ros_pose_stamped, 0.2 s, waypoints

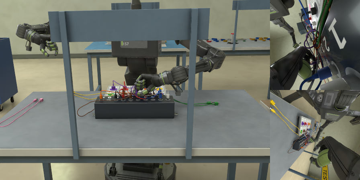R 396 -368 271, 65 57 -51, -65 76 1, 13, tips 15 27 124, 15 66 125, 6 43 74, -10 40 66, -22 39 59. L 493 97 110, 64 -64 -43, 70 72 -3, 1, tips 16 -35 106, 19 -56 108, 6 -45 62, -10 -44 55, -22 -42 51. Base. Camera 1688 394 530, -92 -23 -31, -23 97 -2
right_pose: {position: {x: 0.3963, y: -0.3681, z: 0.2707}, orientation: {x: -0.298, y: 0.815, z: 0.178, w: 0.464}}
right_gripper: {position: 0.0129}
right_thumb: {thumb_x: 0.0151, thumb_y: 0.0271, thumb_z: 0.1244}
right_index: {index_x: 0.0153, index_y: 0.0664, index_z: 0.1251}
right_middle: {middle_x: 0.0065, middle_y: 0.0435, middle_z: 0.0744}
right_ring: {ring_x: -0.0096, ring_y: 0.0399, ring_z: 0.0665}
right_little: {little_x: -0.0217, little_y: 0.0391, little_z: 0.0592}
left_pose: {position: {x: 0.4925, y: 0.0974, z: 0.1096}, orientation: {x: 0.310, y: 0.787, z: -0.213, w: 0.490}}
left_gripper: {position: 0.0007}
left_thumb: {thumb_x: 0.0159, thumb_y: -0.0351, thumb_z: 0.1064}
left_index: {index_x: 0.0185, index_y: -0.0563, index_z: 0.1080}
left_middle: {middle_x: 0.0062, middle_y: -0.0453, middle_z: 0.0620}
left_ring: {ring_x: -0.0100, ring_y: -0.0438, ring_z: 0.0554}
left_little: {little_x: -0.0219, little_y: -0.0417, little_z: 0.0505}
base: {forward: 0.0000, left: 0.0000, turn_left: 0.000}

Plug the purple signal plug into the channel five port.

right_pose: {position: {x: 0.3962, y: -0.3680, z: 0.2707}, orientation: {x: -0.299, y: 0.817, z: 0.174, w: 0.462}}
right_gripper: {position: 0.0128}
right_thumb: {thumb_x: 0.0148, thumb_y: 0.0266, thumb_z: 0.1249}
right_index: {index_x: 0.0151, index_y: 0.0661, index_z: 0.1251}
right_middle: {middle_x: 0.0063, middle_y: 0.0437, middle_z: 0.0739}
right_ring: {ring_x: -0.0095, ring_y: 0.0399, ring_z: 0.0665}
right_little: {little_x: -0.0215, little_y: 0.0391, little_z: 0.0593}
left_pose: {position: {x: 0.4906, y: 0.0986, z: 0.1134}, orientation: {x: 0.310, y: 0.786, z: -0.214, w: 0.490}}
left_gripper: {position: 0.0008}
left_thumb: {thumb_x: 0.0219, thumb_y: -0.0640, thumb_z: 0.0844}
left_index: {index_x: 0.0256, index_y: -0.0293, index_z: 0.0851}
left_middle: {middle_x: 0.0062, middle_y: -0.0451, middle_z: 0.0619}
left_ring: {ring_x: -0.0101, ring_y: -0.0439, ring_z: 0.0553}
left_little: {little_x: -0.0218, little_y: -0.0426, little_z: 0.0506}
base: {forward: 0.0001, left: 0.0002, turn_left: 0.000}
